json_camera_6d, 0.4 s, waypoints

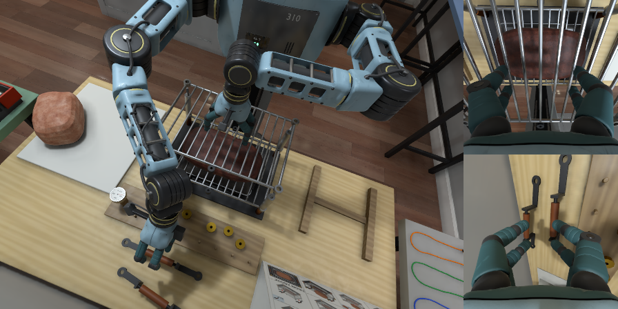R -184 240 559, -29 79 53, 27 -47 84, 34, tips 19 -25 131, 19 25 131, -19 25 131, -19 -25 131. L -9 -69 635, -14 48 87, -93 -35 5, 95, tips 18 55 131, 19 -56 131, -19 -56 131, -19 55 131. Base. Camera 744, 13 -48 -87
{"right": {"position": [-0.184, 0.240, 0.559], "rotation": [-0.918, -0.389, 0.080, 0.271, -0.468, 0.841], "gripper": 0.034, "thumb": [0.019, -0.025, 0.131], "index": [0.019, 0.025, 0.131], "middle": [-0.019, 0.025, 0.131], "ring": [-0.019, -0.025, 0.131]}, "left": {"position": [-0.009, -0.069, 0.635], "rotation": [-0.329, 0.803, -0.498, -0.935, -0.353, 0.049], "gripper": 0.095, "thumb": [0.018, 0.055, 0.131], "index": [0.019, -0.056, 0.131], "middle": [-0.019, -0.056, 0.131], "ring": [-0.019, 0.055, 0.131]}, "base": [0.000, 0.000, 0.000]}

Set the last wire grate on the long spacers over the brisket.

{"right": {"position": [-0.184, 0.240, 0.559], "rotation": [-0.918, -0.389, 0.079, 0.271, -0.468, 0.841], "gripper": 0.034, "thumb": [0.019, -0.025, 0.131], "index": [0.019, 0.025, 0.131], "middle": [-0.019, 0.025, 0.131], "ring": [-0.019, -0.025, 0.131]}, "left": {"position": [-0.012, -0.061, 0.649], "rotation": [-0.326, 0.805, -0.496, -0.935, -0.351, 0.046], "gripper": 0.079, "thumb": [0.018, 0.033, 0.132], "index": [0.019, -0.022, 0.131], "middle": [-0.019, -0.023, 0.132], "ring": [-0.019, 0.023, 0.131]}, "base": [0.000, 0.000, 0.000]}
